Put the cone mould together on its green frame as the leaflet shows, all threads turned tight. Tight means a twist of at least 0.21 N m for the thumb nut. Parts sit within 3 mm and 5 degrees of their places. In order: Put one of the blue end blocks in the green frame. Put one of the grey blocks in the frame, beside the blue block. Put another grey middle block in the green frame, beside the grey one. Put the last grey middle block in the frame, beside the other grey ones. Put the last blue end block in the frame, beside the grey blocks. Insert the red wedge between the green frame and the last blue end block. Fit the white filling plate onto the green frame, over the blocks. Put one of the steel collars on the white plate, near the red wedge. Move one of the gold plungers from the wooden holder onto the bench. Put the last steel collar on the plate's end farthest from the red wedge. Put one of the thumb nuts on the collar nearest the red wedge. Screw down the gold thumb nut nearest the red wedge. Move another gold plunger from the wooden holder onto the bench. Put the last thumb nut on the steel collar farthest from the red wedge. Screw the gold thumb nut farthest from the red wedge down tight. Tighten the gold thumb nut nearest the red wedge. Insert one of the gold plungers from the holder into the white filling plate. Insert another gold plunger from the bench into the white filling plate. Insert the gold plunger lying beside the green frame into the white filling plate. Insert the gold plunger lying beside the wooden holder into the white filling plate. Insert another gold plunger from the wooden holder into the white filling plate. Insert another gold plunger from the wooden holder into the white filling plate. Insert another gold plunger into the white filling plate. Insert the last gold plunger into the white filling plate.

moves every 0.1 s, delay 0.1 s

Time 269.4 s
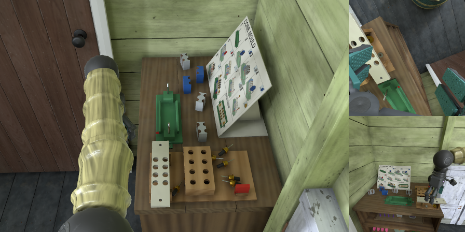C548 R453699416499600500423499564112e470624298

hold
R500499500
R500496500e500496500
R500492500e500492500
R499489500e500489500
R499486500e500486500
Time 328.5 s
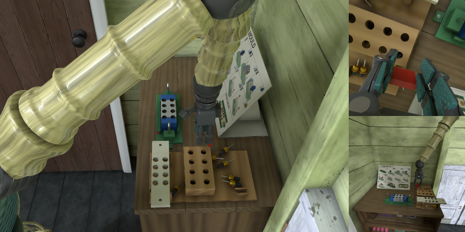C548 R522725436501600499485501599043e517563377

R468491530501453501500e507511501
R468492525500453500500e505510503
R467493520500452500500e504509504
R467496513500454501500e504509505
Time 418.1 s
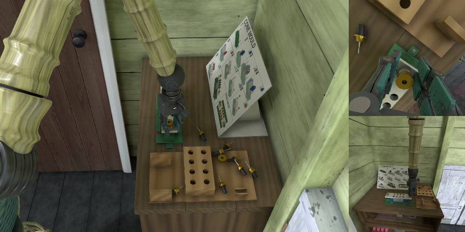C548 R497732450500600500407500464032e455563442

R502484501500501500500e491489496
R505478500501506499500e489485493
R509478497503512499500e495485490
R522487493505521501500e517490485
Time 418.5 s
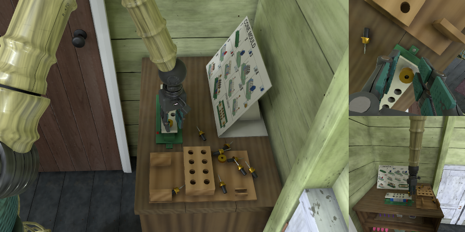C548 R499725450501600501405501469036e453559440

R537501487506530502500e542499480
R549512483507536503500
R554517481508538504500
R552517480509540505500e568514464
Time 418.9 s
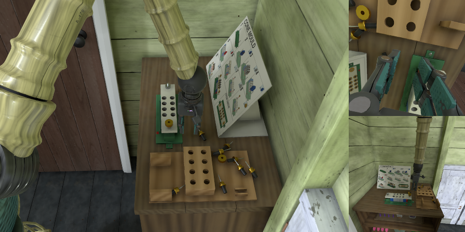C548 R516727444500599511401498514036e467558432

R551515481509542506500e565514460
R547512482509542507500e553514464
R543510484509541509500e542514470
R535507488509539510500e535512473
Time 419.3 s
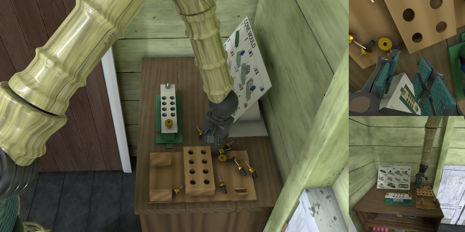C548 R537733435500597524428483568036e492564418

R528504490508535509500e528510476
R518501493506525507500e518506482
R510500496504515505500e511504489
R504500499502507502500e505501494
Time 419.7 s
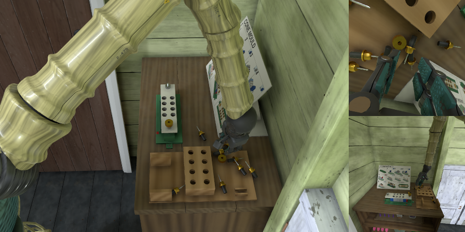C548 R548735431501594534467468589036e504569408

Re502500498
hold
hold
R504503503500500500480
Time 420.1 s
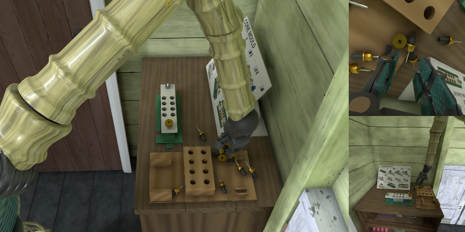C548 R548735431501594535471466590036e505569407

R509507507
R513512511499499500500
R514515513e505519510
R509518512e508520506
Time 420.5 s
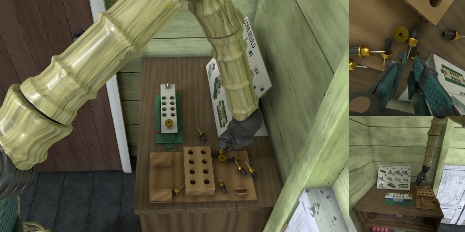C548 R553739434501594535470467590016e506573410

R503520509
R500517506
R500511504
R499504502
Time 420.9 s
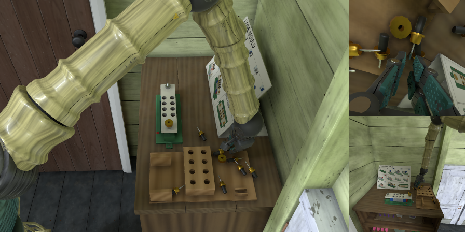C548 R555747438501594534470467590016e509581413

hold
hold
hold
R500500500500500500484
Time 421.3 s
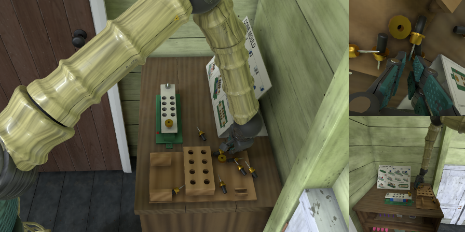C548 R555747438501594535470467590016e509582413

hold
R499499500
hold
R499498500
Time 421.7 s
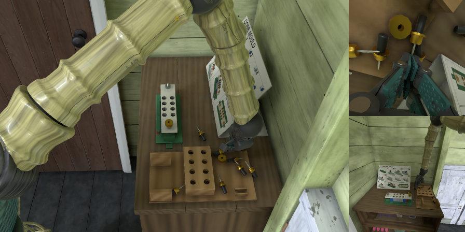C548 R555748438501594535470467590001e509582413

R499492498
R499485495500499499500
R499480494500492497500
R498478495499484496500e492483497
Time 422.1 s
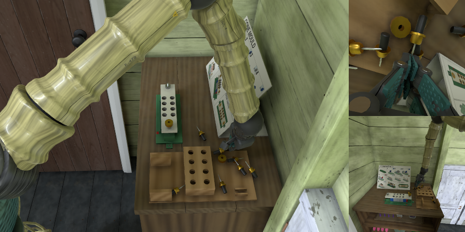C548 R555743437501594535468467589001e508580413

R493476503498473495500
R487475515497465494500
R478477531495463495500e461490535
R470481544495465497500e455497543
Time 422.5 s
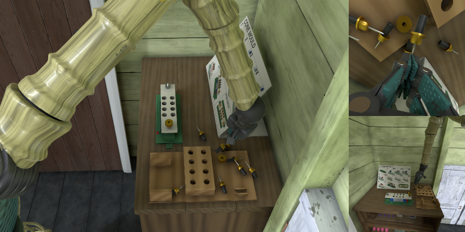C548 R551733440495595531432474568001e501572415

R465487550495469500500e455503543
R464492552496473501500e460507538
R464496551497475502500e464510534
R464498552498477503500e468513530
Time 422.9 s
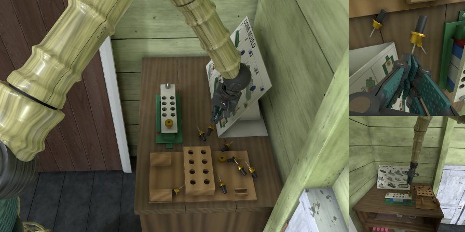C548 R537728462484597520408478534001e483572433

R466501552498478504500e473518527
R467504554498478505500e478523526
R473511554499477505500e486531524
R480519553500477506500e495539521
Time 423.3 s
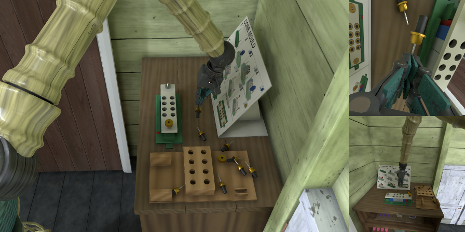C548 R522729485473596509404473502001e470580446

R492528544501478506500e506547516
R501534533503481504500e515549511
R504535517503489503500e515540505
R503529506502496501500e511527502
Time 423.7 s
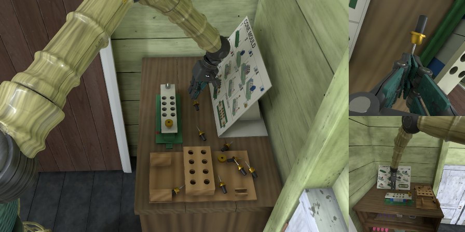C548 R519742503465594500410467472001e471599453

R502519500
R500510499
R499504499
hold
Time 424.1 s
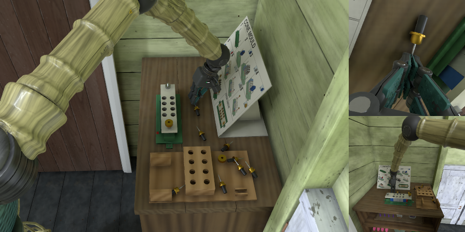C548 R520749503465594500410467470001e474608454

hold
R500500500500500500514
hold
hold
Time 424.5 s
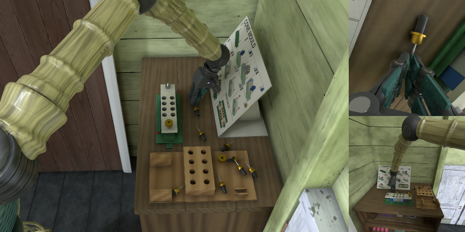C548 R520749503465594500410467471016e474608454

hold
R501495500
R504488500
R506481496501497500500
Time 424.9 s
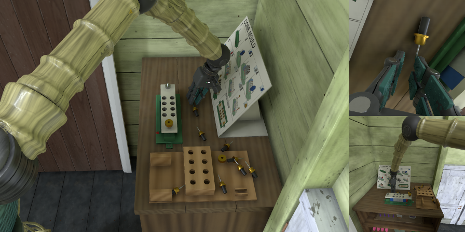C548 R521748503465594501410467471020e474608454

R508477488503493500500
R507478473505488500500e512468483
R504480456507483500500e518461476
R500482443509480501500e517458473
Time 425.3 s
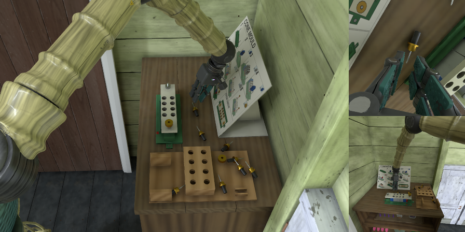C548 R523740495465594501415469457020e476599450

R498481439509478501500e510460476
R501480439509476501500e514462471
R506481439510474501500e516468471
R515486439511473501500e519476471
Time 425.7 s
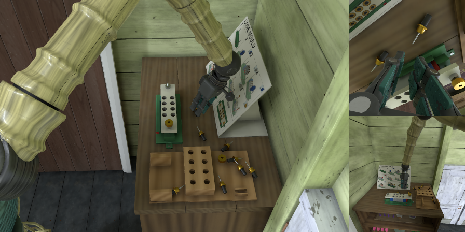C548 R523732470465593503435478428020e483581438

R524494441511473500500e523488474
R529503445511475500500e526499477
R531509451510477500500e528507479
R527510461508481500500e525509482
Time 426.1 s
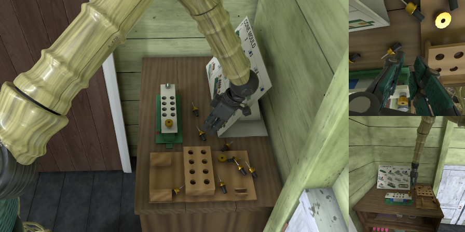C548 R533731445464593506467492406020e492574426

R518508474506486500500e515509492
R509504486503491500500e504507501
R502501495501496499500e500504503
R500500499
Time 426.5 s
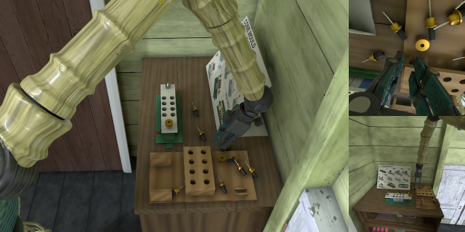C548 R541734435463593506485500401020e500578421

hold
R500500500
R500503498500500500513
R501507495
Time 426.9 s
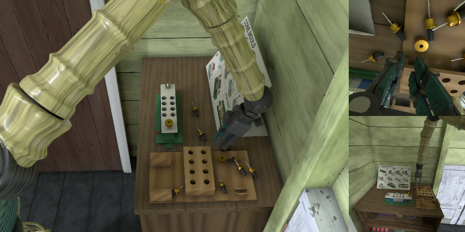C548 R541734435463593506485500401020e500578422

R504513489
R506519485
R503523487
R496524494e511517498
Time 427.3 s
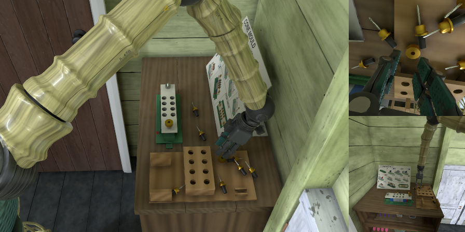C548 R543741430463593506485500401033e503582421

R492520500
R492514501
R496507500
R498502500
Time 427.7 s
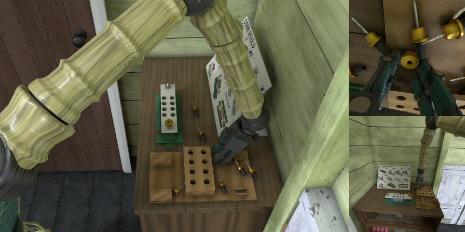C548 R540748429463593506485500401033e506588421

R499501500
hold
hold
R499501500500501501490
hold
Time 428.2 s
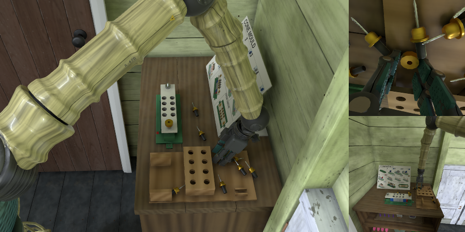C548 R540749429463593506485501401033e507588421

R499501500499500500500
hold
R501497500
R504490499
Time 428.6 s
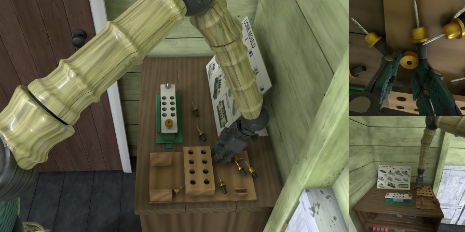C548 R540748429464593506485500401029e506589421

R505480501500500501490
R503470504500500500500e491479497
R493465513e483473501
R479465526e473472510
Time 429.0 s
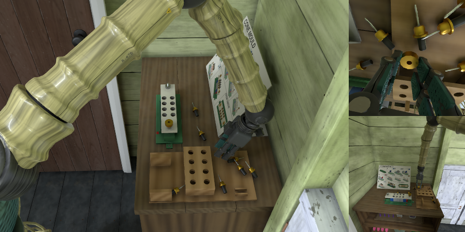C548 R542739430463593506484500401029e504583420

R469468537e466474517
R464473543e463478519
R462477546e463483520
R463480548e463486520
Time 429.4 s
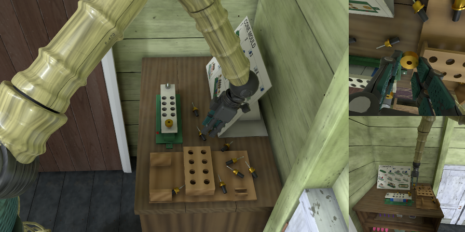C548 R529727447463593506484500401029e491572426

R463483549e465490519
R463486551e465494519
R465489552e466498520
R466492553e468502520
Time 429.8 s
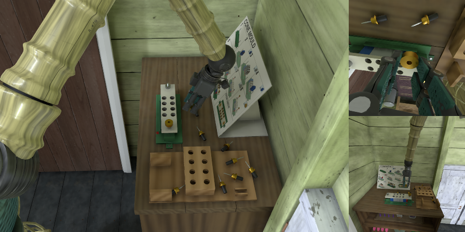C548 R513720469463593506484500401029e475568435

R467497554e471507520
R469502554e473512521
R471508553501500499500e476517521
R474513550e481521520
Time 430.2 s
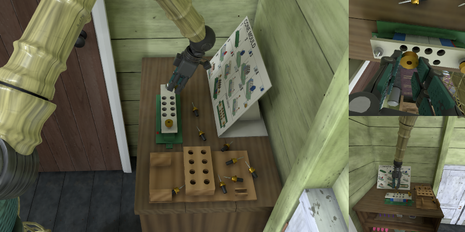C548 R500719492463593505485500401029e461571445

R480514540e487521517
R488511527e493516511
R494507514e498509505
hold
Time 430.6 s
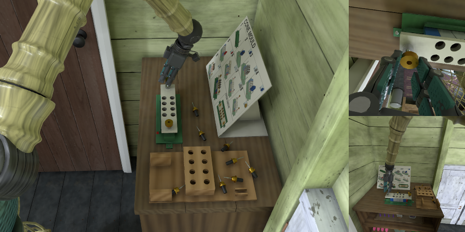C548 R492724508464593506485500401029e454579453

R501500500500501500500
hold
hold
hold
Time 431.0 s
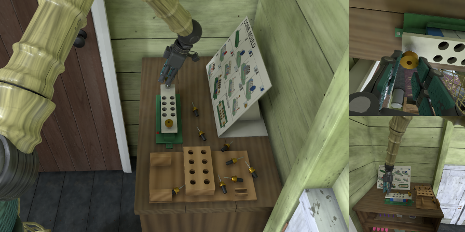C548 R492725508464593506484500401029e455580453

R500502499501500499500
R499503499
R499503500
R498502500
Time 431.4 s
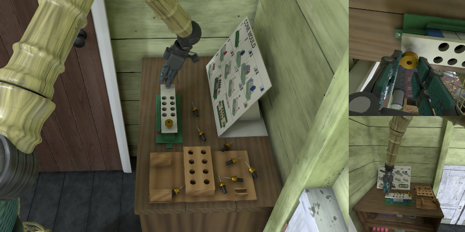C548 R492726508465593507484501401029e455580453

R498502500
R499502500
R500503500
R500505500
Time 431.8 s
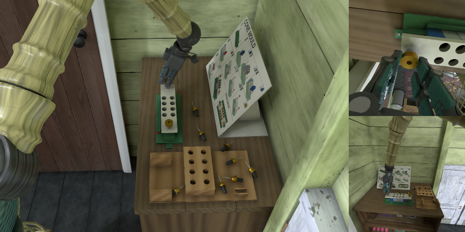C548 R492726508465593507484501401029e455581453

R500500500
hold
hold
hold
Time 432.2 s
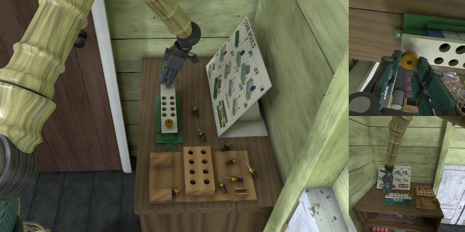C548 R492727508465593507484501401029e454581453

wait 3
R499501500
R499503500
R499505500
R500500500
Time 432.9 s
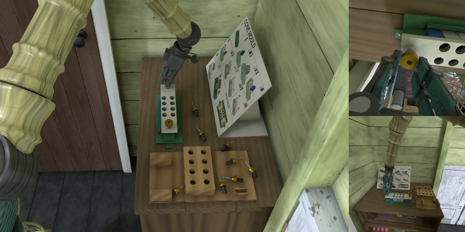C548 R492727508465593507484501401029e454581453

R499500500
hold
R499500500
hold
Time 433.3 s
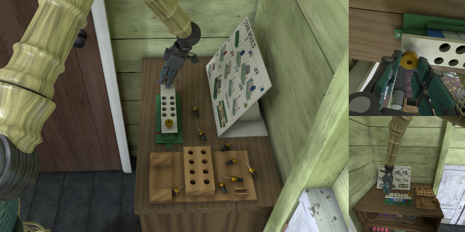C548 R492727508465593507484501401029e454581454

hold
hold
R499500500501499500500
hold
hold
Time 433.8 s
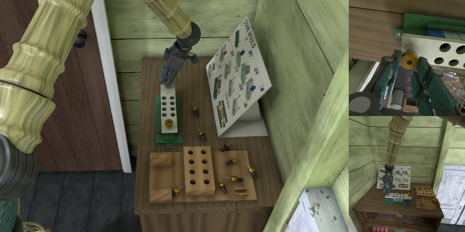C548 R492727508465593507485502401029e454581453

R500500500
R500500501
hold
R499500501
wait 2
R499500500
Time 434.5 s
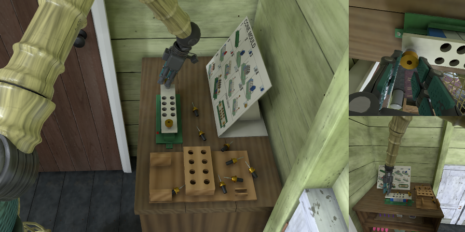C548 R492727508465593507485502401029e454581453

R499500499
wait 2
R500499499
R501499499
R501500500
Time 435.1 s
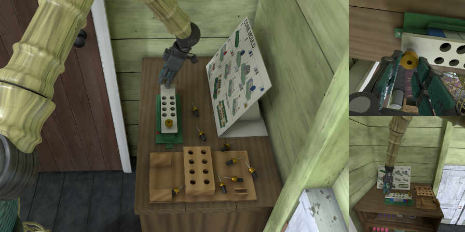C548 R492727508464593507485502401029e454581453

hold
R499500501
R499501501
R500503500
R500503500
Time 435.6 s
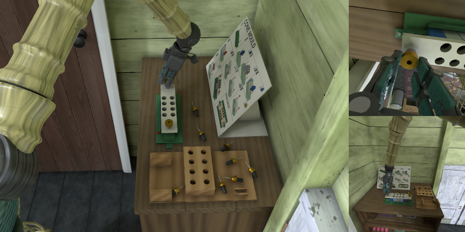C548 R492727508464593507485502401029e454581454

R500503500
hold
hold
R500500500
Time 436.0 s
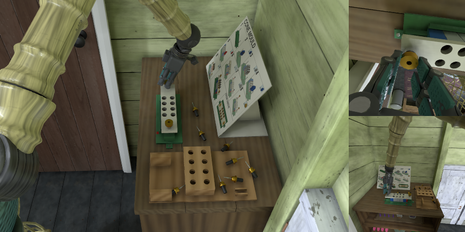C548 R492728508464593507485502401029e455582454

hold
R500500500500500500510
hold
hold
R498501500500500496500
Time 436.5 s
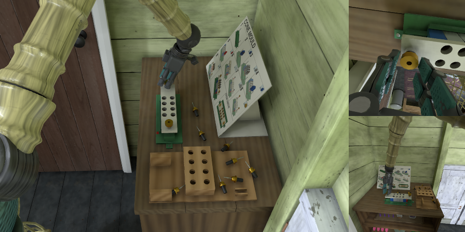C548 R492728508464593507485502401039e455583454

R497503500499500491500
R494505501498500483492
R492506501497500477500e434501516
R491505501497500478500e436505514
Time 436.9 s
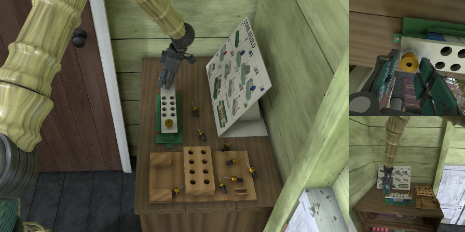C548 R491730508477597506485502401033e445582457

R494504500497500483500e451508510
R498503498498500491500e471505505
R501501496
R515500494500500499500
